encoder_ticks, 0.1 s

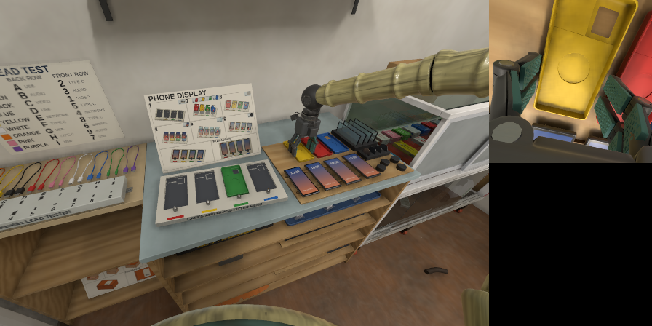R joints 125 33 40 91 -58 -63 18, 824 -243 885, 0 0 -100, 32 -95 0, 79. Torso joints 534. Base. Camera 135 0 1392, 76 0 -65, 1 -100 0
3465,2423,2499,3081,1384,1326,2258,79,534,0,0,2048

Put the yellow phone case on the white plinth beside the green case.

3462,2422,2497,3083,1382,1332,2260,79,534,0,0,2048
